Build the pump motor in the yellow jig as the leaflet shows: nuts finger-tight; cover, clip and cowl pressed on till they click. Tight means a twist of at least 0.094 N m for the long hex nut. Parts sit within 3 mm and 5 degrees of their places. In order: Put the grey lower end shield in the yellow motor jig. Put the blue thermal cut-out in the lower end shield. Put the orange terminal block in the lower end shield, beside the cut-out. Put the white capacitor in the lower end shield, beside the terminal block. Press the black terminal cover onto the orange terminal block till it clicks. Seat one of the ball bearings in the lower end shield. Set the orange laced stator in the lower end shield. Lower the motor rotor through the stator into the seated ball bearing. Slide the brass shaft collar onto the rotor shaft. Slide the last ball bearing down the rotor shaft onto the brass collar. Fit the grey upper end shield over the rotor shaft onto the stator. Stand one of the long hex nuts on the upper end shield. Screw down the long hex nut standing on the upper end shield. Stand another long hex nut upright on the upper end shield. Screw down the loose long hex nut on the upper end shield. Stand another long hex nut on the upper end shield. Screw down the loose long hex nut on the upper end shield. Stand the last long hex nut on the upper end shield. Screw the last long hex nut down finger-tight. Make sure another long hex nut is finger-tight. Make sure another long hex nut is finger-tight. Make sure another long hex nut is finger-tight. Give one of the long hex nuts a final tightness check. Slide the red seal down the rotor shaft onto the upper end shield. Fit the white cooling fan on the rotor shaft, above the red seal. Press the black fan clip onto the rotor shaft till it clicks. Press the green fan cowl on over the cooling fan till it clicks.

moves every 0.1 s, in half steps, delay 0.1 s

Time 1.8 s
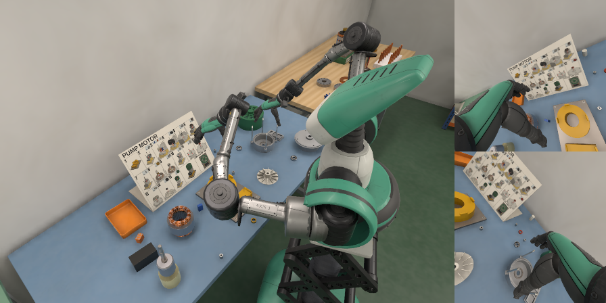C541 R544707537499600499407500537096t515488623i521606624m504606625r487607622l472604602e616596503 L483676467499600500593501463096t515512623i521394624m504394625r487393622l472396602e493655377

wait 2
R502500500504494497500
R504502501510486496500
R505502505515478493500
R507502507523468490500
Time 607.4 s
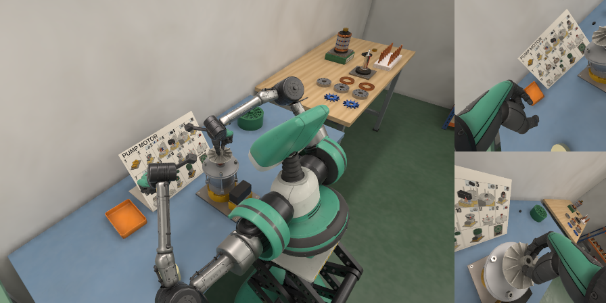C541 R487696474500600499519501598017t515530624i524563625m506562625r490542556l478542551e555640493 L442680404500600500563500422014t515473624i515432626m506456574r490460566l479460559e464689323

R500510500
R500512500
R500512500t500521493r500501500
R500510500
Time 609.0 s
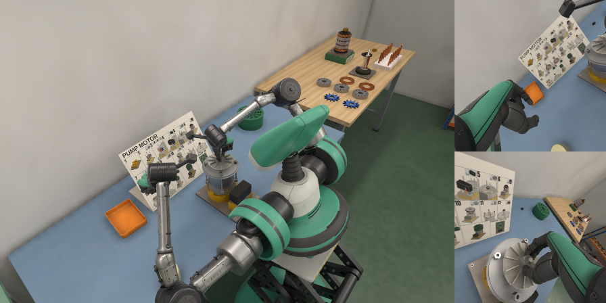C541 R487704474500600500519500598017t514530624i524563625m506563625r490543556l478542551e553643495 L442680404500600500562500422014t515473624i515432626m506456574r490460566l479460559e464689323

hold
hold
hold
hold
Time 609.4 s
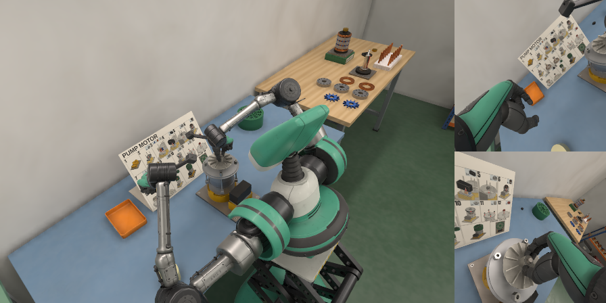C541 R487704474500600500519500598017t514530624i524563625m506563625r490543556l478542551e553643495 L442680404500600500563500422014t515473624i515432626m506456574r490460566l479460559e464689323

Rt502519494i499491497
Rt501509498i499496499m500495498
R502498500t500499500i500501500m500501500
R502496500
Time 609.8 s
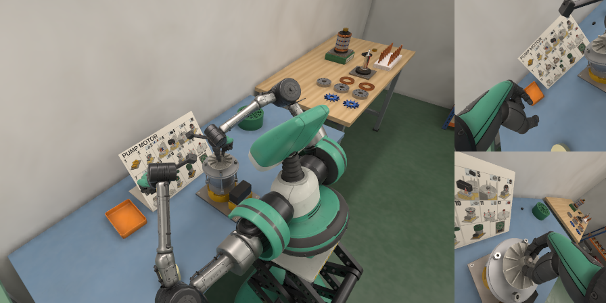C541 R487704474500600500519500598018t515529624i524563625m506563625r490543556l478542551e553643495 L442680404500600500563500422014t515473624i515432626m506456574r490460566l479460559e464689323

R500496500t500499500i500502500m500502500
R500494500t500498500i500502500m500502500
R500490500t500497500i500504500m500504500
R500486500t500497500
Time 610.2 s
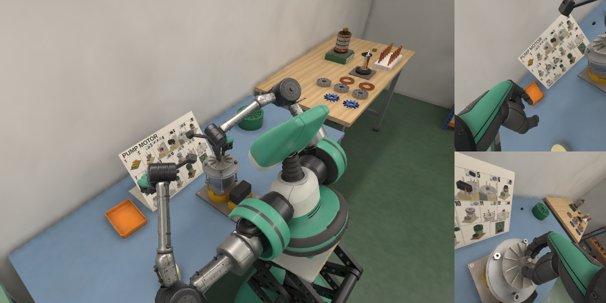C541 R487703474500600500519500598023t514527624i524566625m506566625r490543556l478542551e553643495 L442680404500600500563500422014t515473624i515432626m506456574r490460566l479460559e464689323

R500482500m500503500r500498503l501498502
R502480498r500497504l500499502
R502486500i500501500r500498506l501498505
R500494500t501499500l500499503
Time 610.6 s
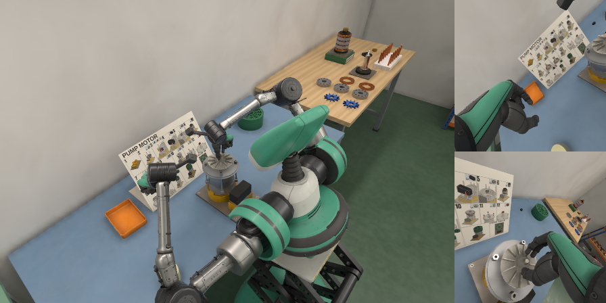C541 R488700473500600499519501598029t514525624i524568625m506569625r490540559l478541553e554642495 L442680404500600500563500422014t515473624i515432626m506456574r490460566l479460559e464689323

Rl501498504
R500500500r500500502l501499503
R500496500t500497500i500503500m500503500r500500502
R502480500r500500502l500500502
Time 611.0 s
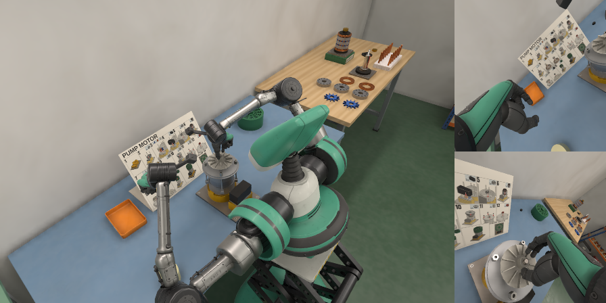C541 R487700474500600499519501598030t515524624i524569625m506569625r490540563l479539557e554642494 L442680404500600500563500422014t515473624i515432626m506456574r490460566l479460559e464689323

R500458502t500498500r500500502
R500436512500498500500r500500502
R501432530500496500500
R502468561500492500500
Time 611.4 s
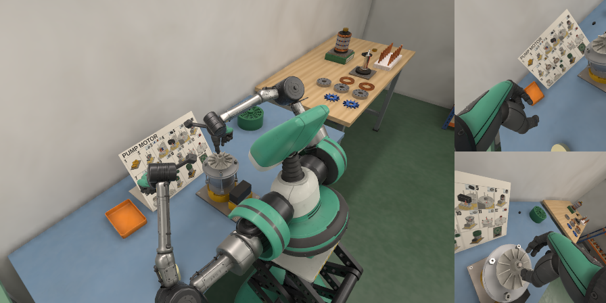C541 R487690475500600499518501598035t515522624i524572625m506572625r490540566l478539559e555640494 L442680404500600500563500422014t515473624i515432626m506456574r490460566l479460559e464689323

R500516589500490500500e534514545
R499550604500488500500l500500501e535524555
R499558604500486502500e535528555
R500560599500486502500
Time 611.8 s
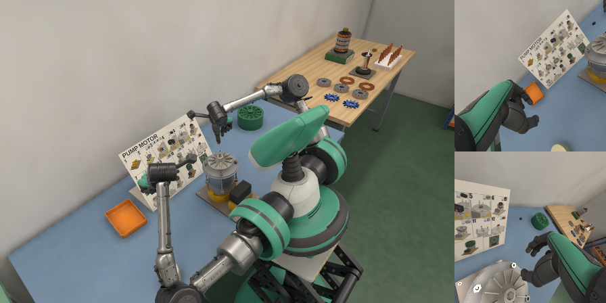C541 R487693493500600499511501599035t515522624i524572625m506572625r490540566l478539559e562642502 L442680404500600500563500422014t515473624i515432626m506456574r490460566l479460559e464689323

R502558599502488500500
R500560599502488500500
R498560600500486500500
R500560599500486502500
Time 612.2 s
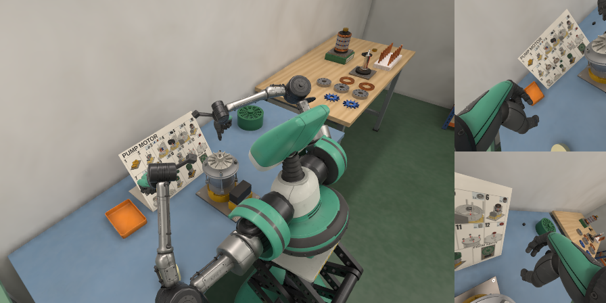C541 R487705514500600499502501600035t515522624i524572625m506572625r490540566l478539560e568650512 L442680404500600500563500422014t515473624i515432626m506456574r490460566l479460559e464689323

R500558601502488502500
R500560599502488502500
R500560599500488502500e520534525
R500558599500488502500
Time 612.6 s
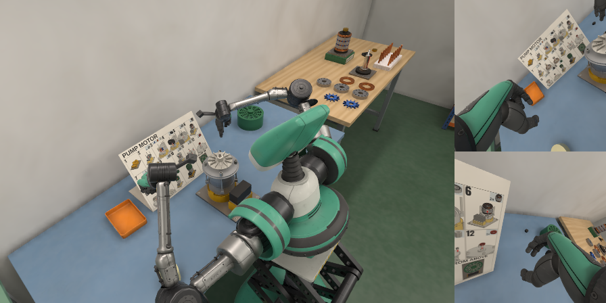C541 R487718534500600499493501600035t515522624i524572625m506572625r490540566l478539560e573658519 L442680404500600500563500422014t515473624i515432626m506456574r490460566l479460559e464689323

R500558601502488502500
R498558602502486502500
R498558602500486500500
R500558601500488502500
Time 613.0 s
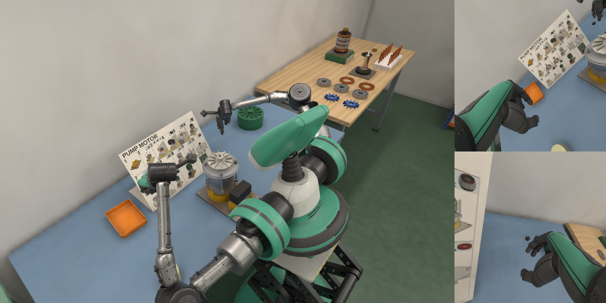C541 R486729555500600500483500599035t515522624i524572625m506572625r490540566l478539560e576666524 L442680404500600500563500422014t515473624i515432626m506456574r490460566l479460559e464689323

R500558601502488502500
R500558599502488502500
R498558598502488502500
R499556593502488502500
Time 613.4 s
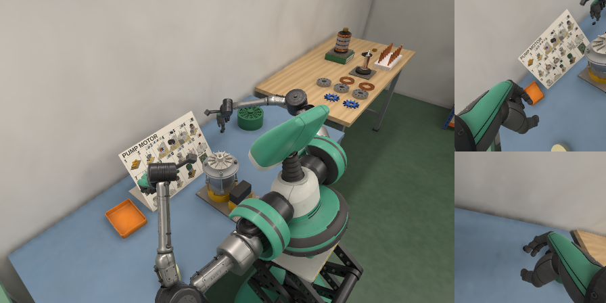C541 R487741575501600499475501597035t515522624i524572625m506572625r490540566l478539560e574674527 L442680404500600500563500422014t515473624i515432626m506456574r490460566l479460559e464689323

R499552583502488502500
R501544559500492502500
R503534532
R502518512502498502500
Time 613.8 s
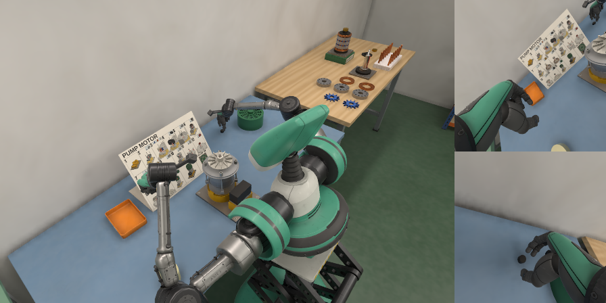C541 R487752590501600499468501595035t515522624i524572625m506572625r490540566l478539560e569684528 L442680404500600500563500422014t515473624i515432626m506456574r490460566l479460559e464689323

hold
hold
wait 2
R498500500
R494502503
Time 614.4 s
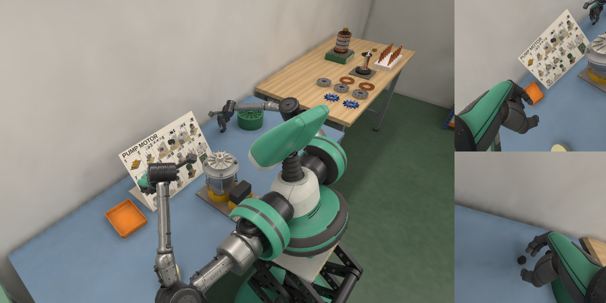C541 R487753591500600500468500595035t515522624i524572625m506572625r490540566l478539560e569685528 L442680404500600500563500422014t515473624i515432626m506456574r490460566l479460559e464689323

R493506505
R493506505
R494506503
R498508502
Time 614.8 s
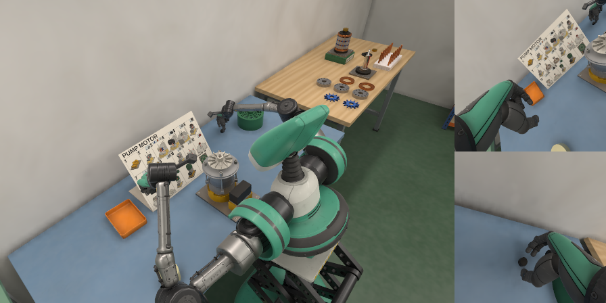C541 R486754592500600500468500595035t515522624i524572625m506572625r490540566l478539560e567686527 L442680404500600500563500422014t515473624i515432626m506456574r490460566l479460559e464689323

R500512500
R500512500
R500510500
R502510502
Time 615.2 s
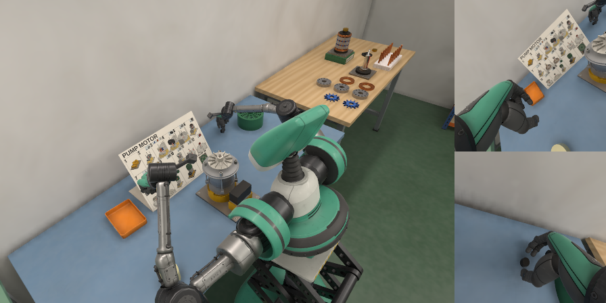C541 R485757592500600500467500595035t515522624i524572625m506572625r490540566l478539560e566688527 L442680404500600500563500422014t515473624i515432626m506456574r490460566l479460559e464689323

R502510500
R500510500
R500510500
R500510500
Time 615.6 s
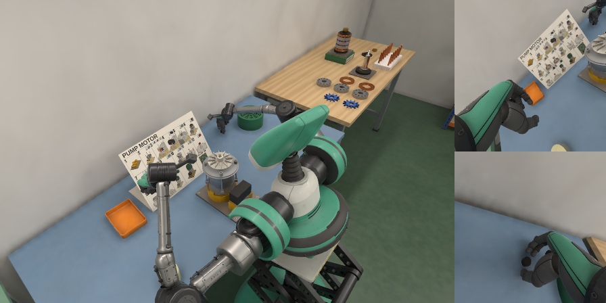C541 R486759592500600500468500595035t515522624i524572625m506572625r490540566l478539560e566689527 L442680404500600500563500422014t515473624i515432626m506456574r490460566l479460559e464689323

R500512498
R500500500
hold
hold
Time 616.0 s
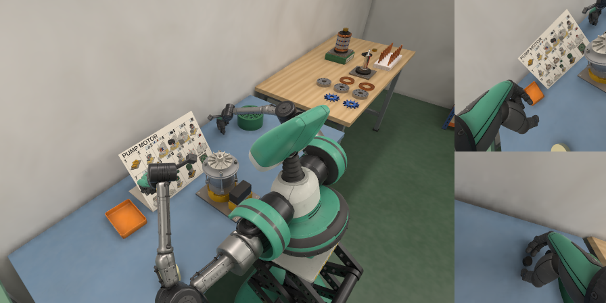C541 R486760592500600500468500595035t515522624i524572625m506572625r490540566l478539560e565689527 L442680404500600500563500422014t515473624i515432626m506456574r490460566l479460559e464689323

hold
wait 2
R502500498t500502500i500498500m500498500
R502498498t500505500i500496500m500495500
Ri500496500m500495500
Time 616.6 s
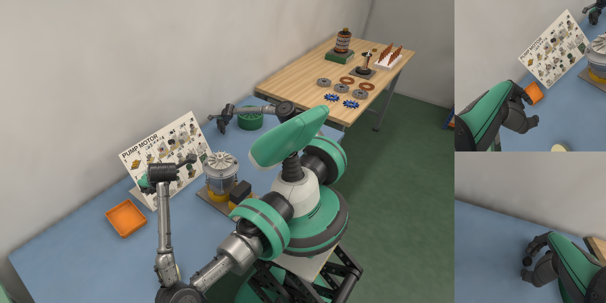C541 R486760592500600500468500595035t515522624i524572625m506572625r490540566l478539560e566689527 L442680404500600500563500422014t515473624i515432626m506456574r490460566l479460559e464689323

Rt500504500i500496500m500495500
Rt500504500i500496500m500495500
Rt500504500i500496500m500495500
Rt500504500i500496500m500495500
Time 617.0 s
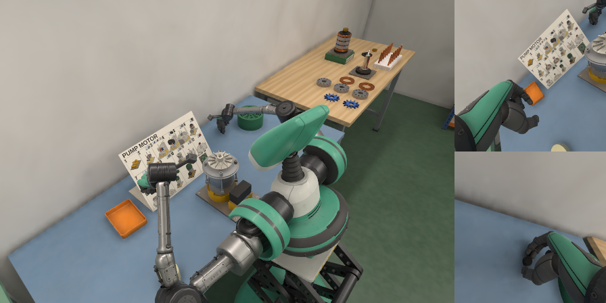C541 R486760592500600500468500595024t515527624i524567625m506565625r490540566l478539560e566689527 L442680404500600500563500422014t515473624i515432626m506456574r490460566l479460559e464689323

Rt500504500i500496500m500495500
Rt500501500i500496500m500497500
Rt500499500i500495500m500500499
Rt500502499i499500500m500498499
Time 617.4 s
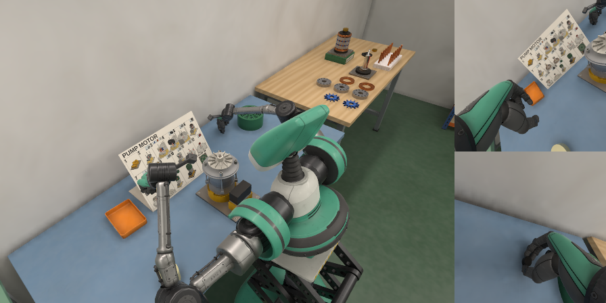C541 R486760592500600500468500595017t515530625i524562625m506561626r490540566l478539560e566689527 L442680404500600500562500422014t515473624i515432626m506456574r490460566l479460559e464689323

Rt501511497i499498499m500495498r500500499l501501499
Rt502518495i499495498m500492497r500500497l501501497
Rt501516496
Ri499493498r500500497l501500497
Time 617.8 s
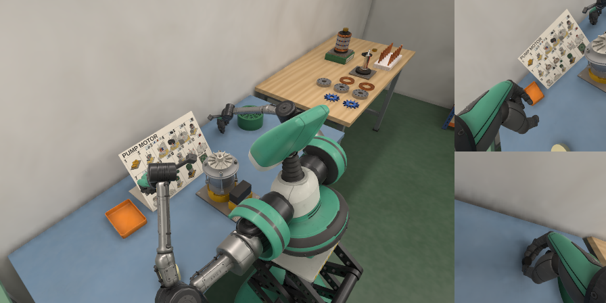C541 R486760592500600500468500595015t515531624i524562625m506561625r490540565l479539559e566689527 L442680404500600500563500422014t515473624i515432626m506456574r490460566l479460559e464689323

Rm499492497r500500497l501500498
R500496500m499491497l501500498
R500480500t501515495i498492497r500500497l500500498
R501460494l500500498
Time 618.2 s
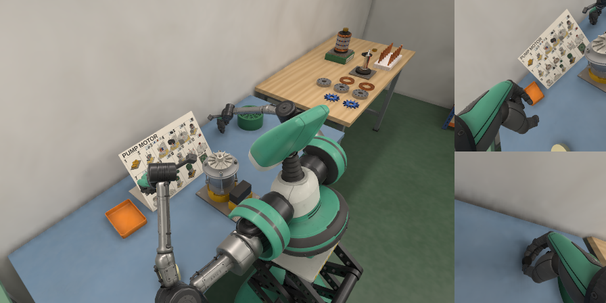C541 R486760592500600500468500595014t515532624i524561625m506560625r490540562l479540555e566689527 L442680404500600500563500422014t515473624i515432626m506456574r490460566l479460559e464689323

R501444469500492500500t501516495m500492496r500501497l500500498
R501436441498484500500r500501497l500501498
R503436416498480500500t501518494m500491495l500501498
R502440402498476500500t501519493i499491497r500501498
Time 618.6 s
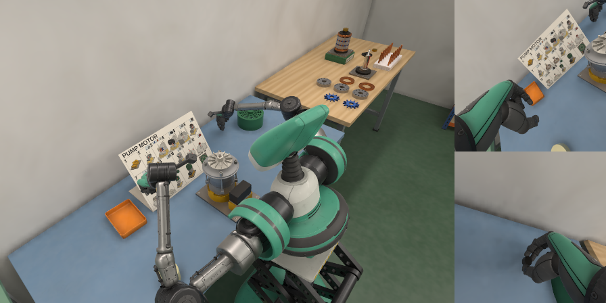C541 R486750586500600500463500593014t515532624i523561625m506560625r490541558l479540553e572683528 L442680404500600500562500422014t515473624i515432626m506456574r490460566l479460559e464689323

R502442398500474500500m500490496l500501499
R500440399498474500500r500501499
R499440397498474500500r500501499l500501499
R501440396498474498500e533470493
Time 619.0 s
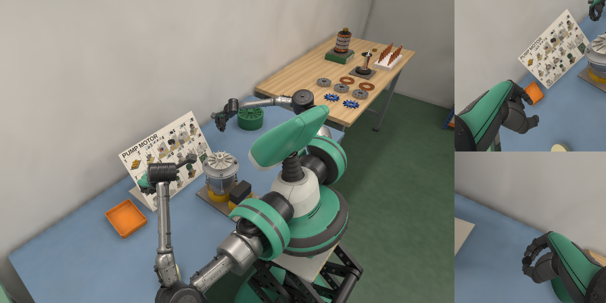C541 R486737567499600501448499585013t515532624i524561625m506560625r490542557l478541551e583675528 L442680404500600500562500422014t515473624i515432626m506456574r490460566l479460559e464689323

R502442398498474498500e529470491
R502440398498474500500
R502442398498474500500
R501440396498472498500
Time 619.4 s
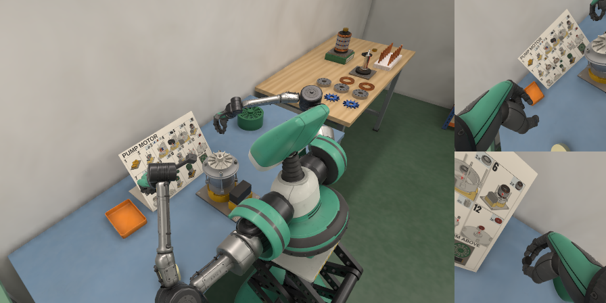C541 R487725546499600500433499574013t515532624i524561625m506560625r490542556l478542551e590670527 L442680404500600500563500422014t515473624i515432626m506456574r490460566l479460559e464689323

R502440398498474498500
R502440398498474498500
R499440397498474500500e498470486
R499440397500472500500e495468485
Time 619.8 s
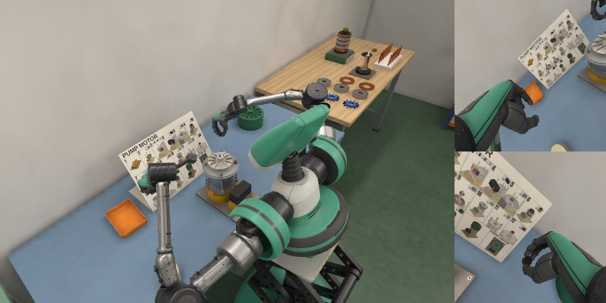C541 R487713525500600500421500561013t515532624i524561625m506560625r490542556l478542551e592666525 L442680404500600500563500422014t515473624i515432626m506456574r490460566l479460559e464689323

R502440398500474500500e492470485
R502440398498474498500e490470485
R502438398498474498500
R502440398498474498500
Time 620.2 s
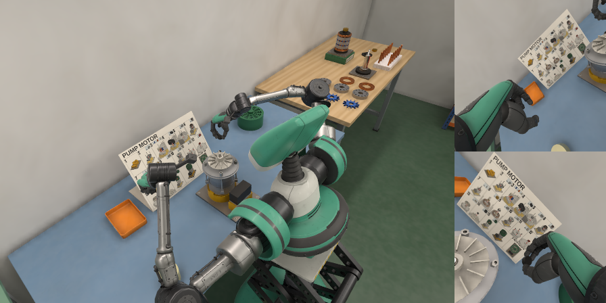C541 R487701505499600500411499545013t515532624i524561625m506560625r490542556l478542551e591659522 L442680404500600500563500422014t515473624i515432626m506456574r490460566l479460559e464689323

R500442401500474500500
R500450403498474500500
R502480411498476500500e479478483
R502514425498482500500t502518494m499489494r499501500
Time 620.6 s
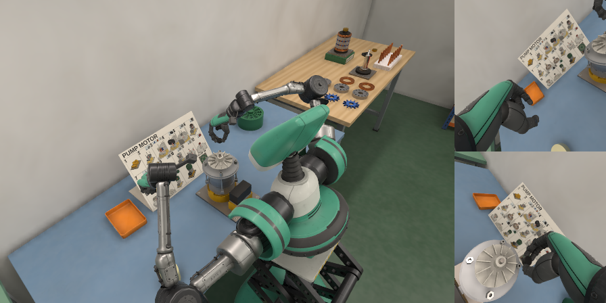C541 R488690484500600500404500528013t515532624i524561625m506560625r490542556l478542551e586653518 L442680404500600500563500422014t515473624i515432626m506456574r490460566l479460559e464689323

R501536455500490500500
R501538482498494500500
R502524498498498500500
R500508502
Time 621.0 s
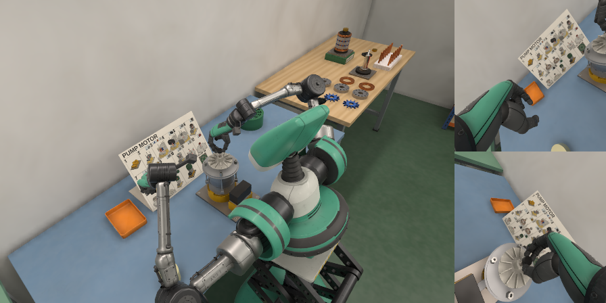C541 R488695473500600500402500519013t516532624i524561625m506559625r490543556l478542551e583652517 L442680404500600500563500422014t515473624i515432626m506456574r490460566l479460559e464689323

hold
R500500500
hold
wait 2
R500502500
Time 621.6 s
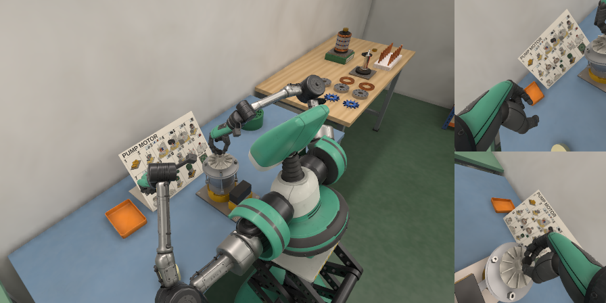C541 R488696473500600499402500519013t516532624i524561625m506559624r490543556l478542551e583653518 L442680404500600500563500422014t515473624i515432626m506456574r490460566l479460559e464689323

R500504502498500500500
R499508504
R499510504
R500510502
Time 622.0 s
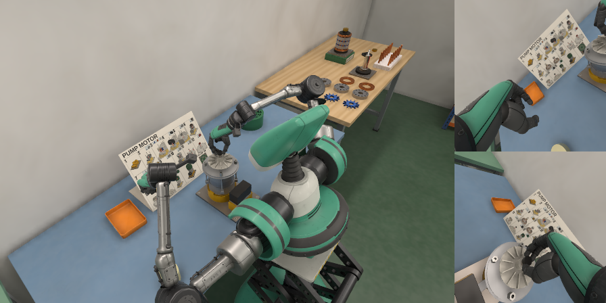C541 R488697474500600498402500519013t516532624i524561625m506559624r490543556l478542551e584653518 L442680404500600500563500422014t515473624i515432626m506456574r490460566l479460559e464689323

R500508500
R500508500
R500510500
R502510500
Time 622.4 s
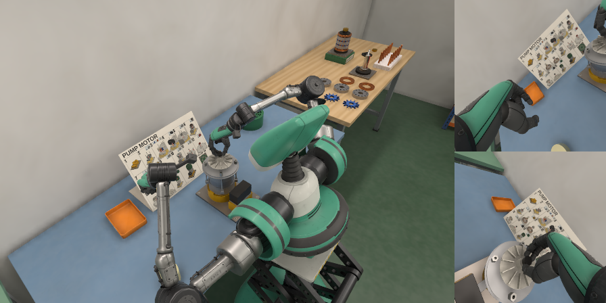C541 R487699474500600499402500519013t516532624i524561625m506559624r490543556l478542551e583654519 L442680404500600500563500422014t515473624i515432626m506456574r490460566l479460559e464689323

R502510500t500519494m500490496
R500510500
R500512500
R500500500
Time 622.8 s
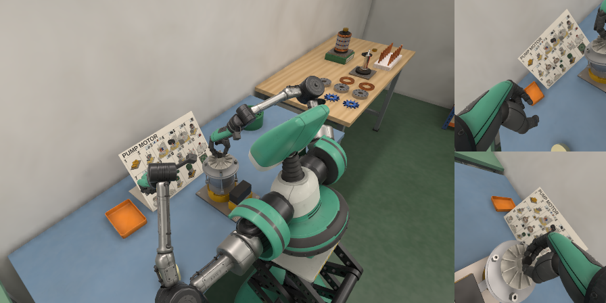C541 R488701474499600498402500519013t515532624i524561625m506559625r490543556l478542551e583655519 L442680404500600500562500422014t515473624i515432626m506456574r490460566l479460559e464689323

hold
R500498500
hold
hold
hold
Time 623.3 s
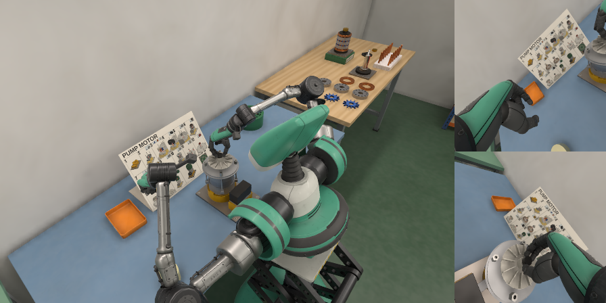C541 R488701474500600498402500519013t515532624i524561625m506559625r490543556l478542551e583655519 L442680404500600500563500422014t515473624i515432626m506456574r490460566l479460559e464689323

Rt500516495i498493498m500491496
R500498500t500507498i499497499m500496498
R500496500t500499500i500501500m500501500
Rt500499500
R500496500t500499500i500501500m500502500
R500494500t500498500i500502500m500502500
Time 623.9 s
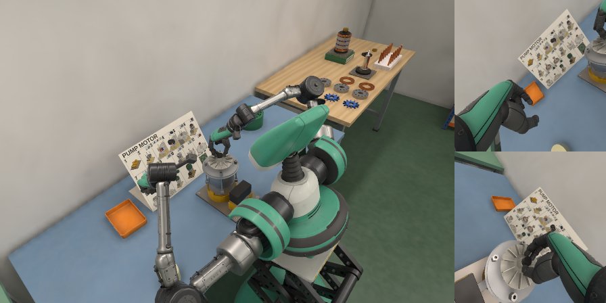C541 R488700474500600498402500519017t515530624i524563625m506561625r490543556l478542551e583655519 L442680404500600500563500422014t515473624i515432626m506456574r490460566l479460559e464689323

R502490500t500496500i500505500m500505500
R502486498t500495500i500506500m500507500r500500503l500499501
R500482500t500497500i500504500m500505500r500498506l501498505
R500480500m500503500r501496505
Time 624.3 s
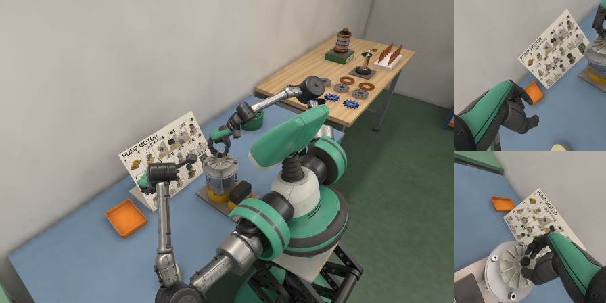C541 R488698474500600499402500519027t515525624i524568625m506567625r490543558l478541551e584654519 L442680404500600500562500422014t515473624i515432626m506456574r490460566l479460559e464689323

R500486500r500498505l501498504
Rr500501503l500499504
Rr500501503l500500504
Rr500500502
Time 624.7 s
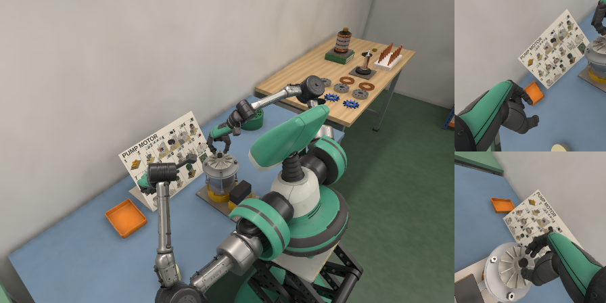C541 R488696474500600498402500519029t515525624i524568625m506569625r490541564l478539557e583654519 L442680404500600500563500422014t515473624i515432626m506456574r490460566l479460559e464689323

R500498502t500497500i500503500m500503500
R503490508500502500500t500492500i500509500m500508500r500499501
R507482519500504500500t500491500i500509500m500509500
R514492548500510500500
